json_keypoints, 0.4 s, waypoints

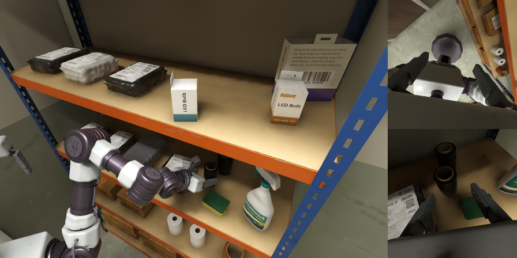R 183 -670 1052, 38 -71 -60, -83 -55 12, 80. L 309 -19 1168, 0 0 -100, 0 -100 0, 104. Camera -292 -492 1686, 76 -22 -62, -29 -96 -2
{"right": {"points": [137.4, -585.3, 1123.8, 224.2, -642.5, 1045.8, 141.4, -697.4, 1058.0]}, "left": {"points": [309.0, -19.2, 1288.2, 308.7, -80.9, 1168.1, 308.7, 43.1, 1168.4]}}

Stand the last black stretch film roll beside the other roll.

{"right": {"points": [85.9, -520.2, 1173.0, 171.6, -572.2, 1082.5, 68.2, -636.4, 1106.5]}, "left": {"points": [309.1, -19.0, 1288.2, 308.9, -80.9, 1168.2, 308.9, 43.1, 1168.2]}}
